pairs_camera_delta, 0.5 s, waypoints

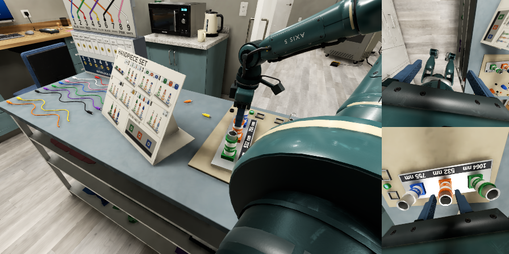R 163 -28 590, -1 78 62, -35 58 -73, 45. L -241 -38 134, 0 79 62, 68 -45 58, 110. Base. Head -47 38. Camera 454, 0 -79 -62

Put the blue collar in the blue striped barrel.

R: position x=+46 y=-41 z=-15 rotation rx=+0.1 ry=+0.4 rz=+0.3 | L: position x=+0 y=+0 z=+0 | base forward=+0 left=+0 turn_left=+0.0
